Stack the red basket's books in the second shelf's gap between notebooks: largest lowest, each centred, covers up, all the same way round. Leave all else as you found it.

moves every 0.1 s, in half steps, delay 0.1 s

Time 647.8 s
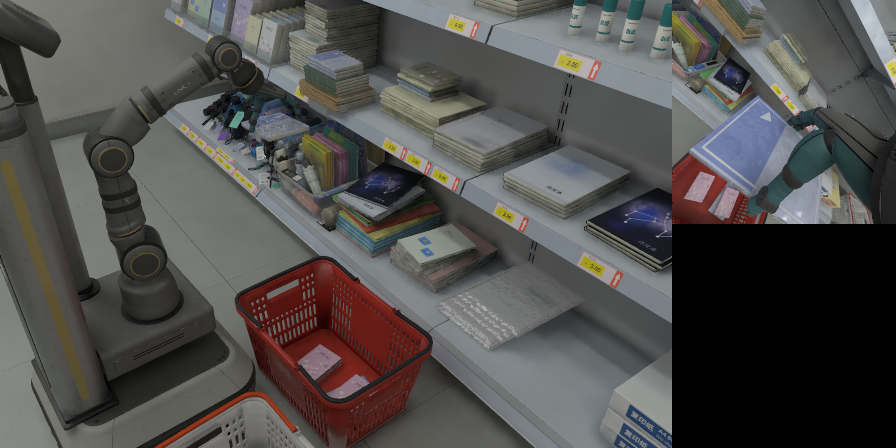C534 R464648581505600496582499557081t512481599i518594602m504594602e387646534

R498486503
hold
hold
hold
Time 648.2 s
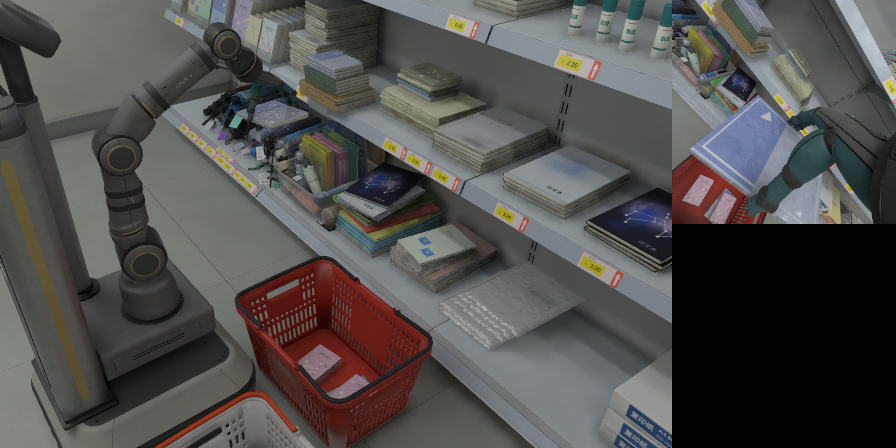C534 R464645582505600496579499561081t512481599i518594602m504594602e388646535

hold
hold
R503500499
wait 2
B500503500
B501511499
B502522498
B502534498
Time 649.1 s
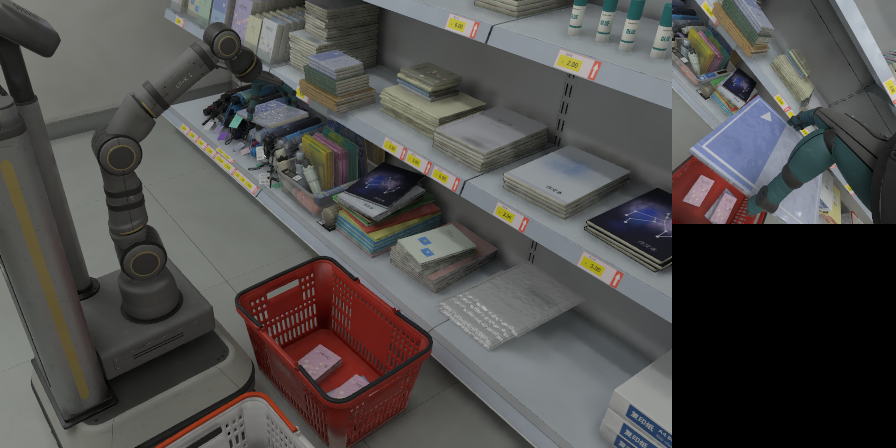C534 R462646585505600496579499561081t512481599i518594602m504594602e386646538

B503544497
B504553496
R502500501 B504560495
B504565495
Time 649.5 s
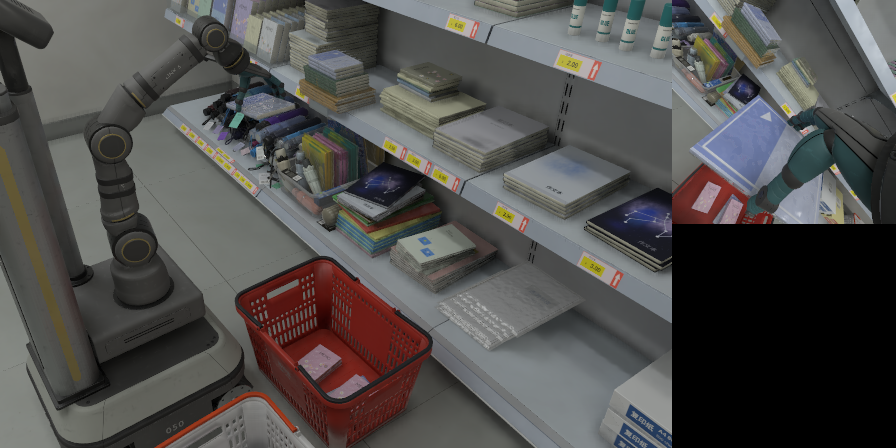C534 R452646600505600496580499560081t512481599i518594602m504594602e374646556

B505567495
B505568495
B505566495
Ri499485504m501491502 B504561496
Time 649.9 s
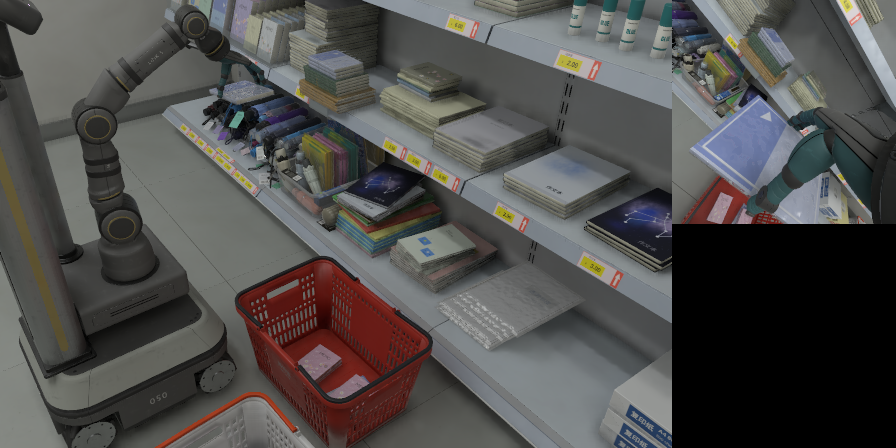C534 R435646625505600496581499559081t512481599i518594602m504594602e358646579

B504555496
B503547497
B503537497
B502526498
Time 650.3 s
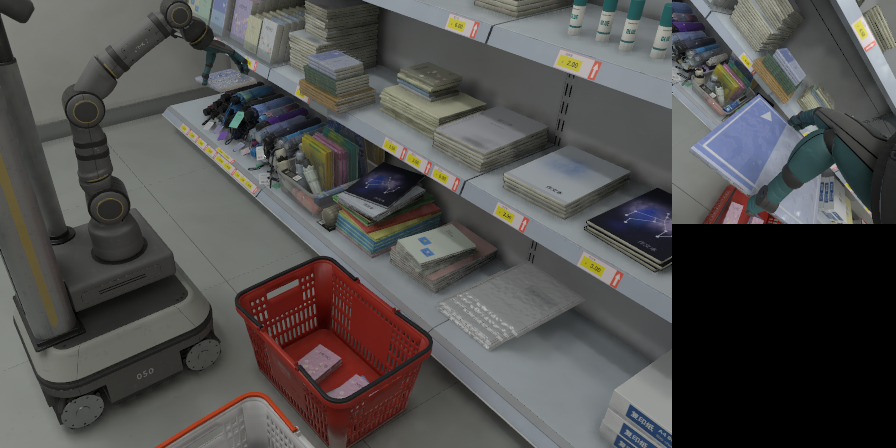C534 R425646641505600495581499558081t512482599i518594601m504594603e347646597

B501514499
B503505500
B511502500
B523503500
